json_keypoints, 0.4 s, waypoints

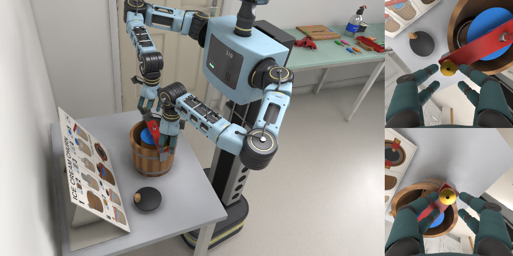R 371 -89 208, 0 0 -100, -87 -48 0, 36, tips 19 -26 131, 19 26 131, -19 26 131, -19 -26 131. L 402 117 208, 0 0 -100, -64 -77 0, 36, tips 18 26 131, 19 -26 131, -19 -26 131, -19 26 131. Base. Camera 797 737 952, -47 -59 -66, -84 53 12
{"right": {"points": [371.0, -88.9, 327.7, 395.2, -75.4, 207.6, 346.5, -102.4, 207.7], "thumb": [19.1, -25.9, 130.7], "index": [18.6, 25.9, 130.7], "middle": [-18.6, 25.8, 131.0], "ring": [-18.6, -25.7, 131.2]}, "left": {"points": [401.6, 116.4, 328.3, 383.8, 94.9, 208.2, 420.0, 138.1, 208.3], "thumb": [18.4, 26.0, 131.1], "index": [18.6, -26.5, 131.2], "middle": [-18.6, -25.7, 131.0], "ring": [-18.6, 25.9, 130.9]}, "base": [0.0, 0.0, 0.000]}

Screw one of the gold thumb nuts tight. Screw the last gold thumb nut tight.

{"right": {"points": [363.2, -97.1, 327.2, 374.9, -72.1, 207.2, 351.6, -122.5, 207.3], "thumb": [19.1, -25.8, 130.7], "index": [18.6, 25.6, 130.7], "middle": [-18.6, 25.5, 130.9], "ring": [-18.6, -25.5, 131.1]}, "left": {"points": [397.0, 105.3, 327.6, 395.1, 77.4, 207.6, 399.0, 133.5, 207.7], "thumb": [18.4, 26.4, 131.2], "index": [18.6, -26.9, 130.8], "middle": [-18.6, -25.4, 131.1], "ring": [-18.6, 26.0, 130.8]}, "base": [0.1, 0.0, 0.000]}
